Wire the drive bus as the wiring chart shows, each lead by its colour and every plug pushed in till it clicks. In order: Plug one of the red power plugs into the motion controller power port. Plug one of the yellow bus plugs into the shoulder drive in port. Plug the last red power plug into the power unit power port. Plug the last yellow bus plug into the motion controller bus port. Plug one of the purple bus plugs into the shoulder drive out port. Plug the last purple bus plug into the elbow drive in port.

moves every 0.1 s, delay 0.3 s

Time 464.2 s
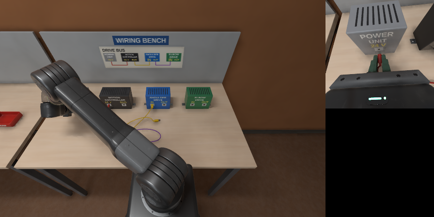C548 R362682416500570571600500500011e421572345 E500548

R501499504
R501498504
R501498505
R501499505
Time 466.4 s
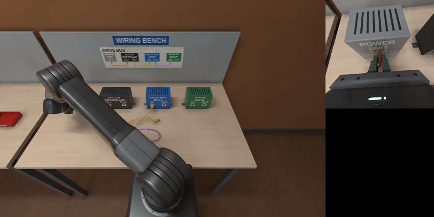C548 R362682420499571570600500501012e422574347 E500548

hold
hold
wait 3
R501498499
R501496498501500500500
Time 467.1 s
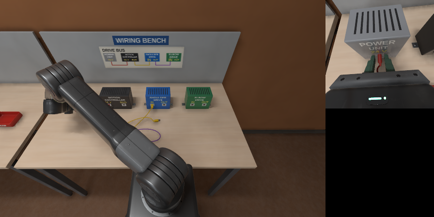C548 R362682420499571570600500501029e422574347 E500548

R502492497502501500500
R504487494501502500500
R507483491500503500500
R514481490500506500500
R523482490501510500500
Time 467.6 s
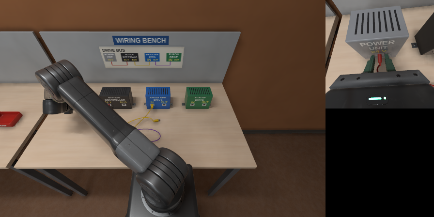C548 R362680419500570571600500500029e422571346 E500548

R534484491501514500500
R543487491500517500500
R549489492500517500500
R552492491500517500500
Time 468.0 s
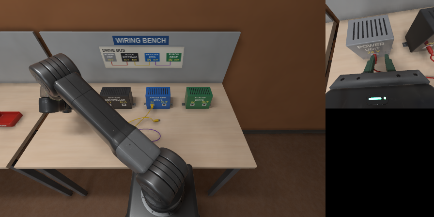C548 R369673415508570571599500489029e425563343 E500548

R553494491500517500500
R554495491500516500500
R554497491500515500500
R554498490500515499500
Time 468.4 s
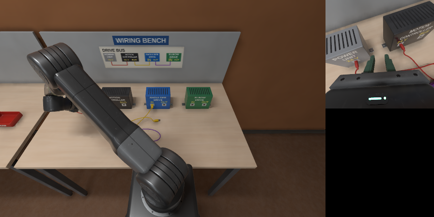C548 R387669412523570568595501468029e429557343 E500548

R554499490500515499500
R554500490500514500500
R554501491500514500500
R554502491500514500500
